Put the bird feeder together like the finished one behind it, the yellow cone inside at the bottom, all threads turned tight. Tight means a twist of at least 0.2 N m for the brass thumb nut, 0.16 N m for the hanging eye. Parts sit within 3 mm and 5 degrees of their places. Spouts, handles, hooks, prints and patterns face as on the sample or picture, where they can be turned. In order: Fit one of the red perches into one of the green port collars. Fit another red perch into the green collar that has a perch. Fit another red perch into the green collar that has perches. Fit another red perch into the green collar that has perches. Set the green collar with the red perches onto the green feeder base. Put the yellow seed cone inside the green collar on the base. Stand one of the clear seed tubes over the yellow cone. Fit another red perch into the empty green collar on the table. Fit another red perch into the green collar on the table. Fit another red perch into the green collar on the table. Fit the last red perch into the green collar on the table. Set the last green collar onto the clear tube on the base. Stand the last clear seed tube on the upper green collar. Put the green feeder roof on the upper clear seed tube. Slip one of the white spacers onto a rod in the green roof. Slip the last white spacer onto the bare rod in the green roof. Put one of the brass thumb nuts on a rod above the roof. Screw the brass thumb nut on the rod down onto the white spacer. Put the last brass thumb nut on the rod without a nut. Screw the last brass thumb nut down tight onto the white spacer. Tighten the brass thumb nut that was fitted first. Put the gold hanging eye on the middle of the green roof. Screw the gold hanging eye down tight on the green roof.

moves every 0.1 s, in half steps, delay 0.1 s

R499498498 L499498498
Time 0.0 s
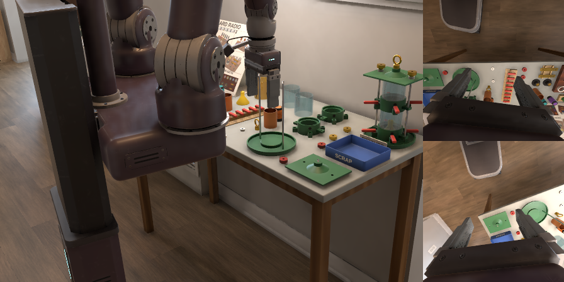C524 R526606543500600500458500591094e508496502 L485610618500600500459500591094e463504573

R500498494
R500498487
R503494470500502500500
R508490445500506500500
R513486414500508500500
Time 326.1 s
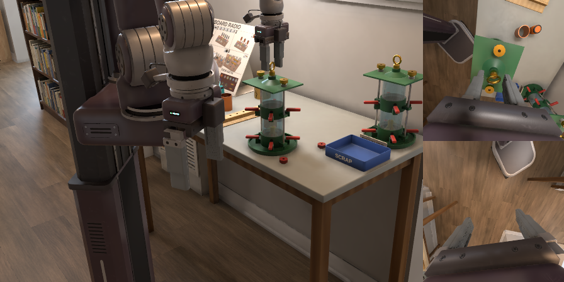C524 R490590422500600500549500587094e471483466 L539605606500600500581500558042e508488587

L500500500500386500500
L500500500500388500500
L500498500500388500500
L498498501500388500500
L498498501500388500500
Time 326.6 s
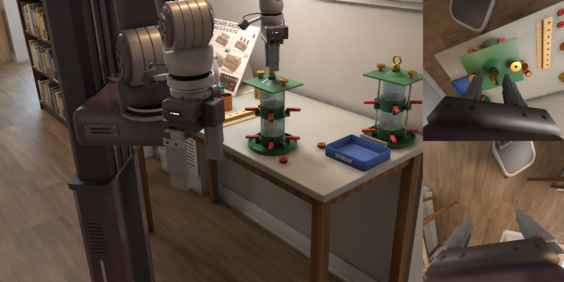C524 R490590422500600500549500587094e471483466 L540605606500600500481500598042e508488587

L500500500499386498500
L500500500499386498500
L499500498500388500500
L499498498500388500500
L500498500500388500500
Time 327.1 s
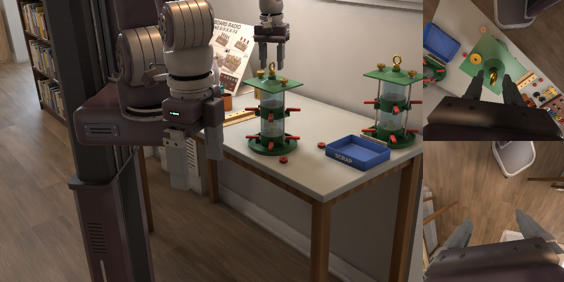C524 R490590422500600500549500587094e471483466 L539605606500600500405500533042e508488587

L498500501499388498500
L498500501499388498500
L498498501500388500500
L500498500500388500500
L500500500500388500500
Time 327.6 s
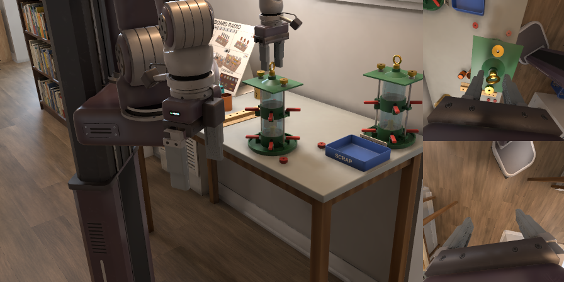C524 R489590422500600500549500587094e471483466 L539605606500600500424500435042e508488587

L500500500500388500500
L500500500500396500500
L500498500500408500500
L499498498500438500500
L499498498502474499500
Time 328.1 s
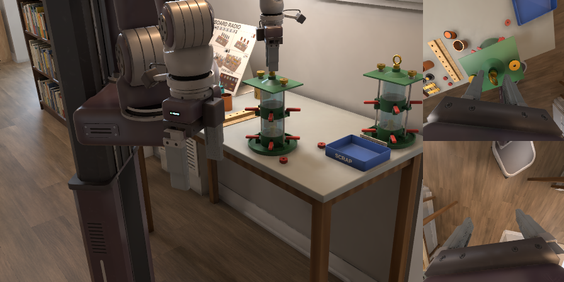C524 R490590422500600500549500587094e471483466 L539605606499600500511500401042e508488587

hold
L498500501500500500460
L498500501500500500460
L500500500500500500472
hold
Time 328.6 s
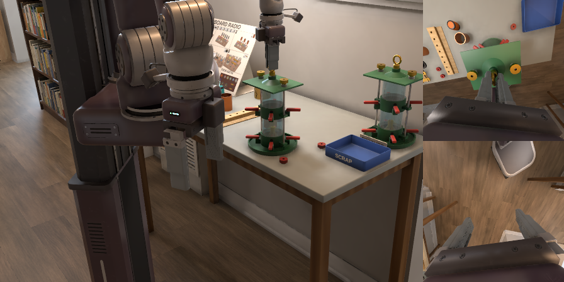C524 R490590422500600500549500587094e471483466 L539605606500600500523500403005e508488587

L499500498500502500500
L499500498500526500500
L499500498500558500500
L499500498500586500500
L499500498500604500500
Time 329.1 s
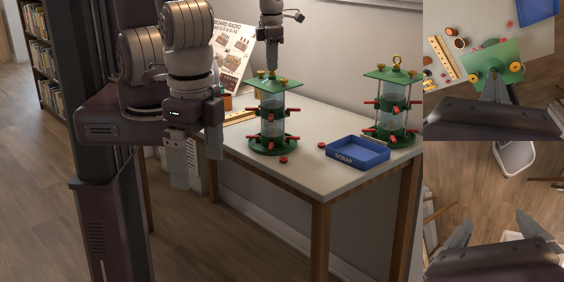C524 R489590422500600500549500587094e471483466 L539605606500600500503500400005e508488587

L499500498500612500500
L499500498500612500500
L499500498500592500500
L499500498500562500500
L499500498500544500500
